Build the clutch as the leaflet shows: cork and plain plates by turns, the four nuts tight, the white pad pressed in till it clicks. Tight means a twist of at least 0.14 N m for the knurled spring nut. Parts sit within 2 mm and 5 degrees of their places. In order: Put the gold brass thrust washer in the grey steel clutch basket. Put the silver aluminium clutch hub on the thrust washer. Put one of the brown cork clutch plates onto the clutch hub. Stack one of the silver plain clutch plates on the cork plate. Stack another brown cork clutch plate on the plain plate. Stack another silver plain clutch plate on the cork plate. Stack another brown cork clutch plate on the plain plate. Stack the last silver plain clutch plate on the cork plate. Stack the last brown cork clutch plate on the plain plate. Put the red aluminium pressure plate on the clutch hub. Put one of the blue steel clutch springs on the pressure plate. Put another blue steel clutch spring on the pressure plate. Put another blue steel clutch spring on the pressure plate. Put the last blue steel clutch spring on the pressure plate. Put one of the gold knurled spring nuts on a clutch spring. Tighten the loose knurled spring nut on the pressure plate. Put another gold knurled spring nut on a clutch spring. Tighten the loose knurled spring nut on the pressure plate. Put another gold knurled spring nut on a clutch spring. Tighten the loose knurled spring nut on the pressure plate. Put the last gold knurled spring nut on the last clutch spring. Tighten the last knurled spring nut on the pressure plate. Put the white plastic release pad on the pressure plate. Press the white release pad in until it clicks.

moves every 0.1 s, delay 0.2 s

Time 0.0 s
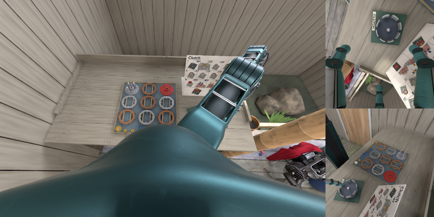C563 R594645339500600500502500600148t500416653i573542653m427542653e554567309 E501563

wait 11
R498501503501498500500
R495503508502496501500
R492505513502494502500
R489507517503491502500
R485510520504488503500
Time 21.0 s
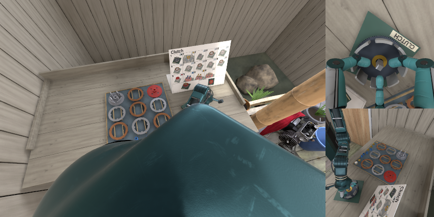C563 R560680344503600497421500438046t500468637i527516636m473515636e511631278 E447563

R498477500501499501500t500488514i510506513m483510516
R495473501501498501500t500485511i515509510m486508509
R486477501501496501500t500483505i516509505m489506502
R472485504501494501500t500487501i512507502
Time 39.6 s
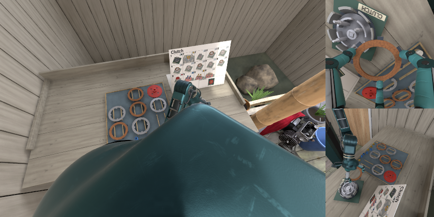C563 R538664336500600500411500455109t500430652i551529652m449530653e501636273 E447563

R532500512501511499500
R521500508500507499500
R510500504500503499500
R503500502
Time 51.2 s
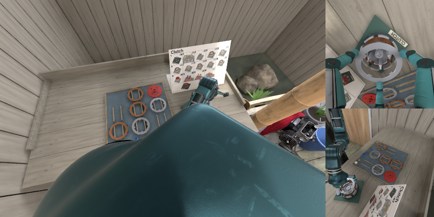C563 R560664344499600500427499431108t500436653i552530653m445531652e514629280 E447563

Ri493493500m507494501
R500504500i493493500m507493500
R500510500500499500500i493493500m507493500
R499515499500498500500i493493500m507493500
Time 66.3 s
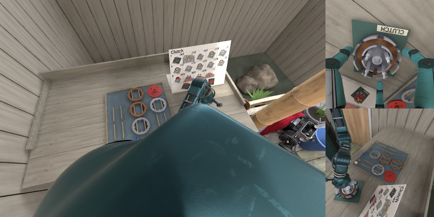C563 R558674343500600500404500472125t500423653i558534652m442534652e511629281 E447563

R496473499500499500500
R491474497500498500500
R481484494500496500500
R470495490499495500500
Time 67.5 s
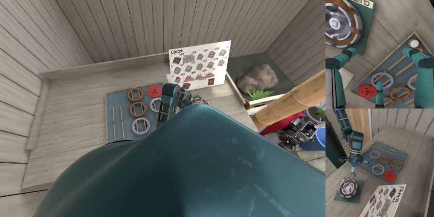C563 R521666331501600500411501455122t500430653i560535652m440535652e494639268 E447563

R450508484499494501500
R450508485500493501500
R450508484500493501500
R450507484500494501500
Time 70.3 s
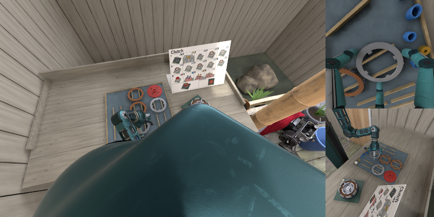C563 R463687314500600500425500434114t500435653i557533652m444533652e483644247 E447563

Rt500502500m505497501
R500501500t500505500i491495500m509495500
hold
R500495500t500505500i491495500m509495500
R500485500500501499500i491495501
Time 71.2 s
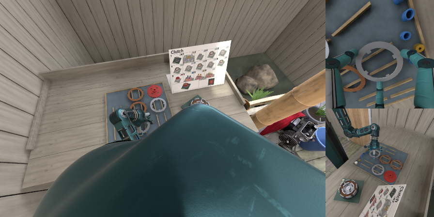C563 R463681313500600500424500435110t500435652i554531652m446531652e482643248 E447563

R536490512500512500500
R544494514500514500500
R548495515500516500500
R549495515500516499500
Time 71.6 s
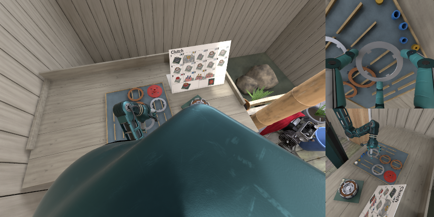C563 R473672317500600500415500447109t500436653i554531652m446531652e482643253 E447563

R549495515500516499500
R549495516500516499500
R549495516500516499500
R549495516500516499500
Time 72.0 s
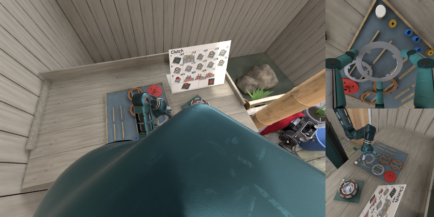C563 R494670323499600500405499469109t500436653i554531652m446531652e485642259 E447563

R549495515500516499500i492494500m507494500
R548493515500515499500i492494500m507494500
R548490515500515499500i493494500m507494500
R548488515500516499500i493494500m507494500
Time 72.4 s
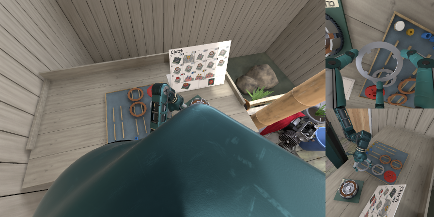C563 R515668330499600500400499492109t500436653i554531652m446531652e491639269 E447563

R547490515501516499500i493494500m507494500
R548495515501516499500i493494500m507494500
R548498515500516499500i493494500m507494500
R546499515500515500500i493494500m507494500
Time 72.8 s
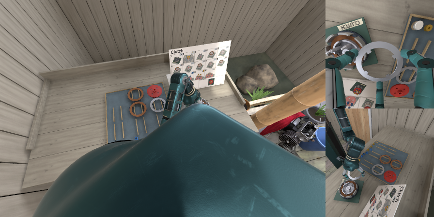C563 R536664336499600500401500516109t500436653i554531652m447531652e501632281 E447563

R539500513500512500500i493494500m506494500
R528500509501509499500i493494500m506494500
R516500505501506499500i493494501m506494501
R506500501i493494501m507494501
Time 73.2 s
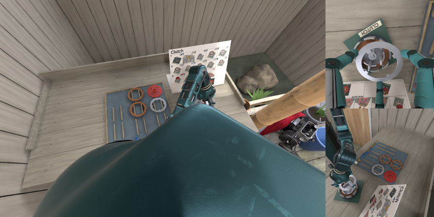C563 R556664343499600499407499537109t500436653i554531652m447531652e513621292 E447563

Ri493494500m507494500
Ri493494500m507494500
Ri493494500m506494500
R500504500i493494500m506494500
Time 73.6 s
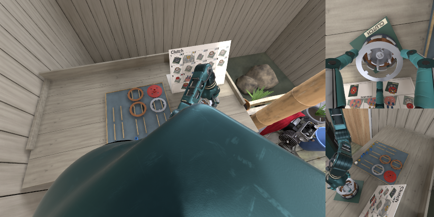C563 R561664344499600500409499542109t500436653i554531652m447531653e515619294 E447563

R499510501500501499500i493494500m506494500
R499515501500502500500i494494500m506493500
R499517501500502500500i494494500m506493500
R500516500i494494500m506493500
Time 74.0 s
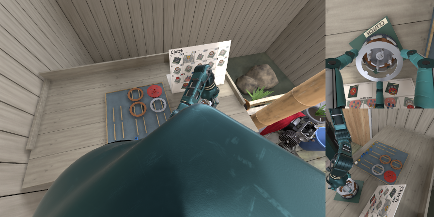C563 R560666344500600500410500543109t500436653i554531652m447531652e515619293 E447563

R499514500500501500500i494493500m506494500
R499509500i494493500m506494500
R500503500i494493501m506493501
Ri494493501m506493501
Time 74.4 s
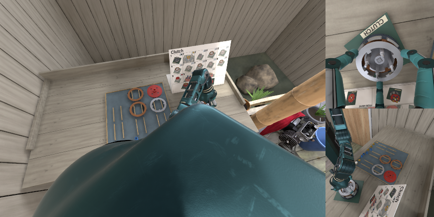C563 R560673344500600500411500545109t500436653i554531652m447531652e515619293 E447563

Rt500507500i494493501m506493501
Ri494493500m506493500
R500500500t500503500i497497500m503497500
Rt500499500i499500500m501500500
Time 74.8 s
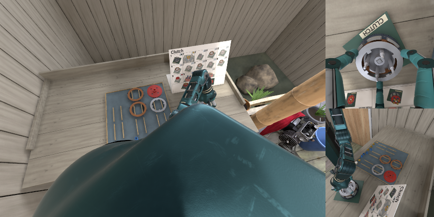C563 R560674344500600500411500545109t500436653i554531652m447531653e515619293 E447563

Rt500499500i501500500m499500500
Rt500498500i501501500m499501500
Rt500498500i502501500m498501500
Rt500496500i504502500m496502500
Rt500498500m496502500
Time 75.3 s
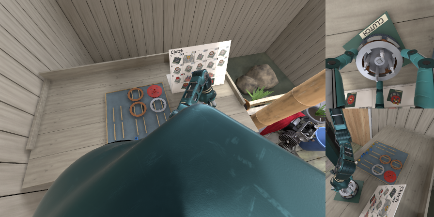C563 R560674344500600500411500545112t500434653i555532652m445532653e515619293 E447563

hold
hold
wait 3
R500489500500499500500t500504500i496498501m502499500
R499477500500498500500t500508500i492495501m507496501
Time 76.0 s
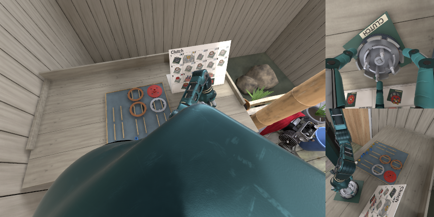C563 R560674344500600500411500545120t500431653i559534652m441534653e515619293 E447563

R496472499500495500500t500503500i497498500m502499500
R490474499500492500500t500498500i502501500m499501500
R478483499500489500500
R466494499500486500500
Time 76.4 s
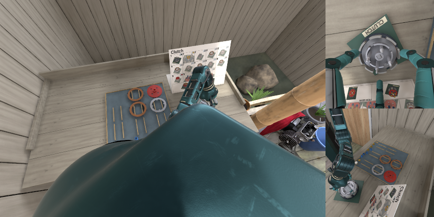C563 R559666344500600500409500541109t500437653i554531653m445531653e514619293 E447563

R457503499499483500500
R452505499499482500500
R451506499500482500500
R452506499500482501500
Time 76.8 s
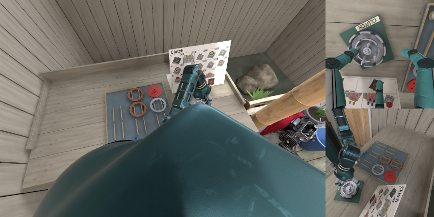C563 R546662344500600500402500522116t500434653i557533653m443533653e507625289 E447563

R452506499500481501500
R452507499500481501500
R452507498500482500500
R451507498500482500500
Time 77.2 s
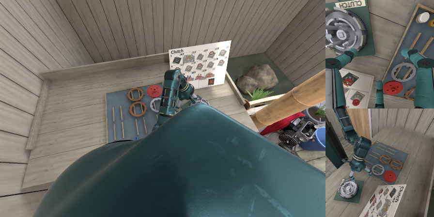C563 R525665344500600500400500494116t500434653i557533653m443533653e496632282 E447563

R451506499500482501500
R451506499500482501500
R452507499500481501500
R452507499500481501500
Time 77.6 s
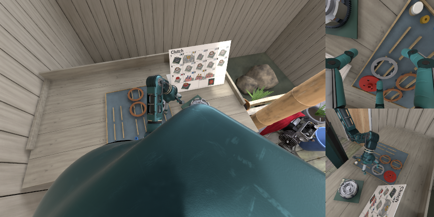C563 R504668343501600500406501467116t500434653i557533653m443533653e487636276 E447563

R451506499500482501500
R451506499500482500500
R451506499500482500500
R452507499500482501500
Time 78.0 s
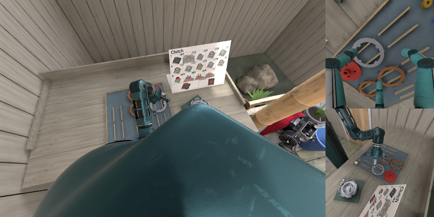C563 R482670343500600500419500442116t500434653i557533653m443533653e481637272 E447563

R456508499500483501500
R462510499500485501500
R474513499500488501500
R486515499500492501500
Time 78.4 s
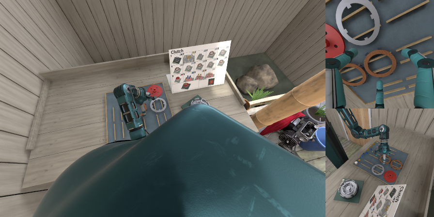C563 R462674342501600500437500422116t500434653i557533653m443533653e475637271 E447563

R495511499500496500500
hold
hold
hold
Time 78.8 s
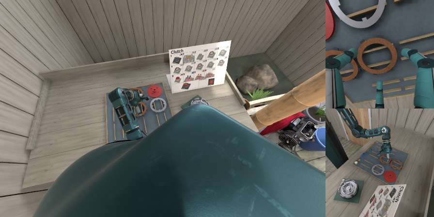C563 R454679342501600500448500415116t500434653i557533653m443533653e473637269 E447563

hold
Rt500496500
Rt500497501m499501500
hold
Rt500497500
Rt500496500
Rt500496500
Rt500496500
Rt500496500
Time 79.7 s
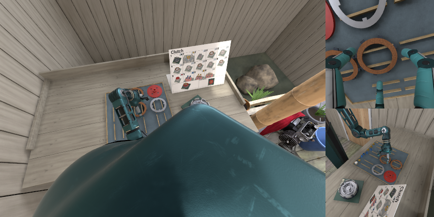C563 R454679342500600500448500415121t500427653i557533653m442534653e473637269 E447563

Rt500496500
Rt500496499
Rt500496499
hold
R500501500
R500507500
R500514500
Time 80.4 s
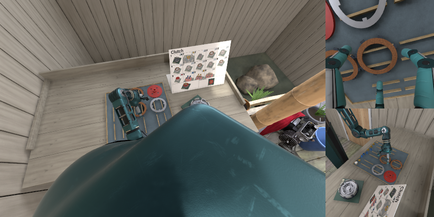C563 R454679342500600500448500415126t500419652i557533653m442534653e473637269 E447563

R500516500
R500514500t500501500
R500508500
hold
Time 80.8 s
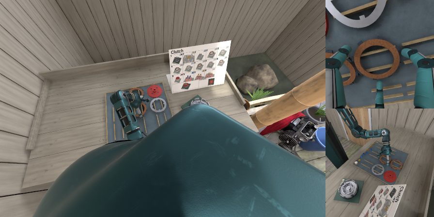C563 R454685342500600500448500415127t500419652i557533653m442534653e473638269 E447563

hold
Rt500504500i494496500m507496500
hold
Rt500504500i494497500
Rt500505500i495497499m505497499
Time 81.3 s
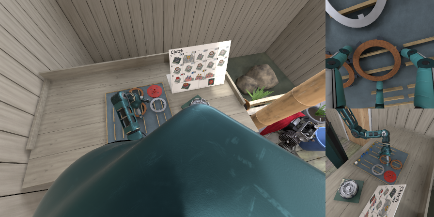C563 R454686342500600500448500415119t500422653i554531653m445532653e474638268 E447563

Rt500505500
Rt500506500i495497500m505497500
Rt500508500i494496500m508496500
Rt500511500i492495500m508495500
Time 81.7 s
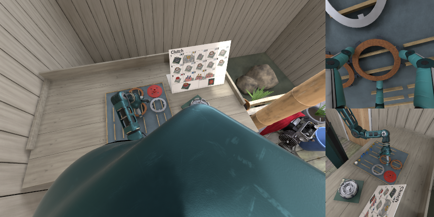C563 R454686342500600500448500415110t500427652i550529652m449529652e474638268 E447563

R500500500t500513501
Rt500515501
Rt500513502
hold
R500498500
R500489500
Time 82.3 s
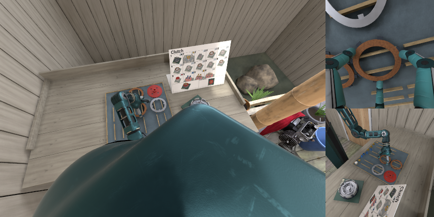C563 R454686342500600500448500415108t500430652i551529652m449529652e474638268 E447563

R501479500500501500500
R504472500500503500500
R509470500500505500500
R520477501500506500500
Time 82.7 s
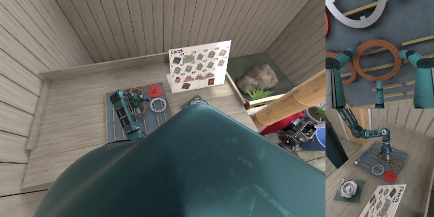C563 R454681342500600500447500415108t500430652i551529652m449529652e473638269 E447563

R532487501500507500500
R543493500499509500500
R549495500499510500500
R552496501500511500500
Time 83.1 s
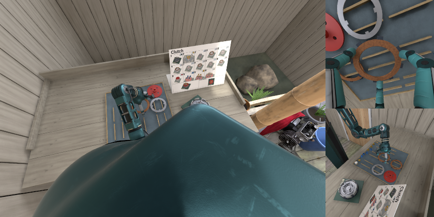C563 R463672342500600500440500420108t500430652i551529652m449529652e475637270 E447563

R552496501500511500500
R552496501500510499500
R552495501500510499500
R551495501500511499500
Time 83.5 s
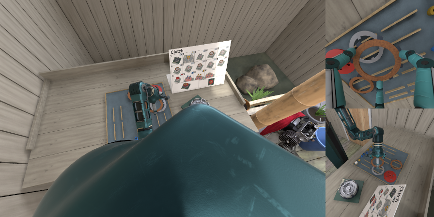C563 R485670342499600500428499431108t500430652i551529652m449529652e483638270 E447563

R551495501500511499500
R552496501500510499500
R552494501500510500500
R551491501500511500500
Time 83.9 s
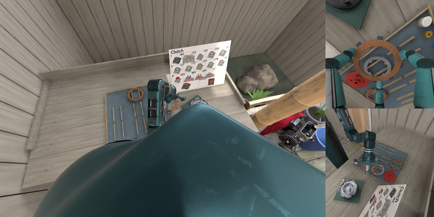C563 R507668343500600500418500443108t500430652i551529652m449529652e490637273 E447563

R550488501500511499500
R550492501500510499500
R551496501500510499500
R550499501500510499500
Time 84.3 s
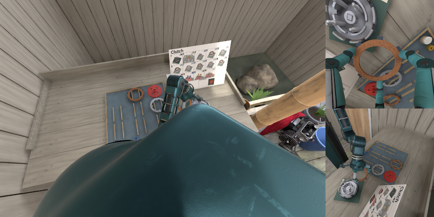C563 R530664343499600500410499457108t500430652i551529652m449529652e498634278 E447563

R547499501501510499500
R536500500501508499500
R524501500500505499500
R512500500
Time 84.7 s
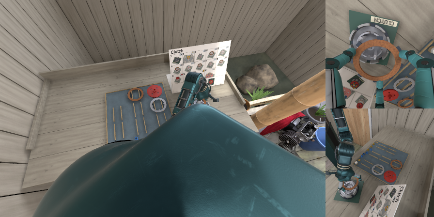C563 R552664344499600500404499471108t500430652i551529652m449529652e508629283 E447563

hold
hold
hold
hold
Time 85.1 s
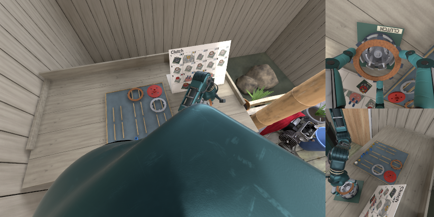C563 R558664344500600500403500475108t500430652i551529652m449529652e512627284 E447563

R500507500
R500514500500501500500
R500518500
R500517500
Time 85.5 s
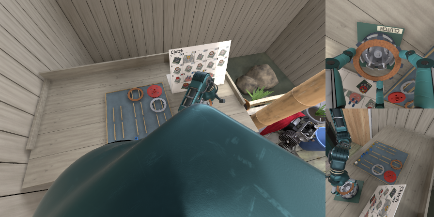C563 R558665344500600500403500475108t500430652i551529652m449529652e512628284 E447563

R500515500
R500512500
R500507500
hold
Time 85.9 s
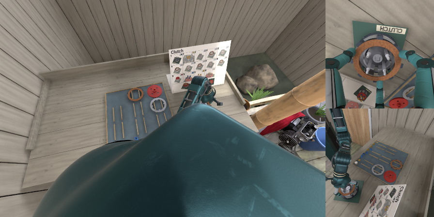C563 R558672344500600500403500476108t500430652i551529652m449529652e511629283 E447563

hold
Rt500497500i506503500m494503500
Rt500499501i508505499m492505499
Ri509505499m491505499
Rt500499501
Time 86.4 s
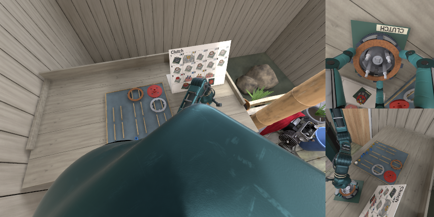C563 R558674344500600500403500476110t500429652i552530652m448530652e511629282 E447563

Rt500497500i501501500m498501500
Rt500496500i499499501m501500501
Rt500496500
Rt500496500
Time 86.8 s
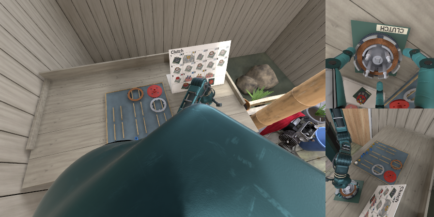C563 R558674344500600500403500476124t500427653i560534652m440534651e511629282 E447563

Rt500496499
Rt500496499
hold
hold
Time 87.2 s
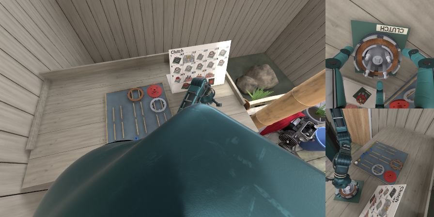C563 R558674344500600500403500476126t500422653i558534652m441534652e511629282 E447563

R499488500500499500500t500508500i501501500m499500500
R499476500t500511501i496498501m504498501
R496472501500497500500t500506500i502501500m498501500
R490475501500495500500t500504500
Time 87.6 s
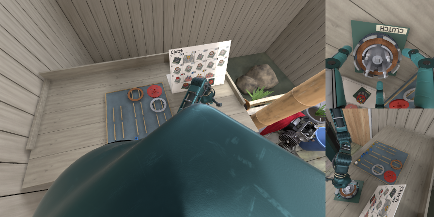C563 R558672344500600500403500475126t500422653i558534652m441534652e511629282 E447563

R478485502500493500500
R465497504500491500500
R454503506500489501500
R447504506500488501500
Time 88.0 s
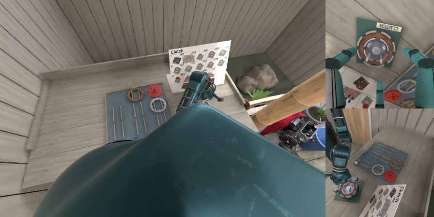C563 R553662344500600500405500469122t500430653i560534653m440535653e509629283 E447563

R445506506500487500500
R446509506500487500500
R448514506499487501500
R449518506499487501500
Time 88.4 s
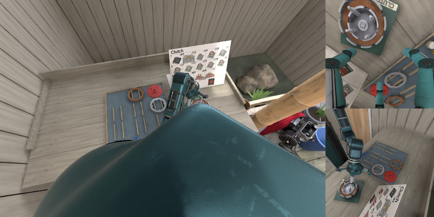C563 R532664347500600501412501452123t500430653i560535653m440535653e499633280 E447563

R448517506500488500500
R448514506501488500500
R451512506501488501500
R458513505500490501500
